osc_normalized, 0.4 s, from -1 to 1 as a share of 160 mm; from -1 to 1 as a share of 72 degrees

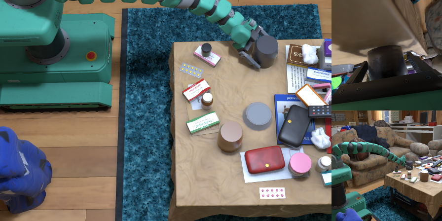R 888 -188 28, 70 -43 -57, 52 86 -1, 107. Camera 564 -1080 1633, -3 38 -92, 100 -1 -3

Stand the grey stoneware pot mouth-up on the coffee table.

[0.000, 0.002, -0.001, 0.001, 0.002, 0.000, -0.47]
